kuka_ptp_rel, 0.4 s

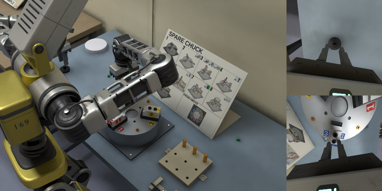R joints 105 8 -105 99 -77 75 -6, 372 34 142, 0 1 -100, -100 -6 0, 19. L joints 100 104 -115 119 -100 78 -154, 272 455 58, 0 0 -100, 16 -99 0, 34. Torso joints 415. Base. Camera -145 -853 1032, 41 61 -68, 82 -57 -1

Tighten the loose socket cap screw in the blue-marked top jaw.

R: PTP_REL {A1 -1.75, A2 0.51, A3 1.92, A4 0.78, A5 -2.09, A6 2.00, A7 -26.13}
R: GRIP(0.4)
L: PTP_REL {A1 -0.01, A2 -0.01, A3 -0.03, A4 -0.06, A5 0.01, A6 -0.04, A7 -0.04}
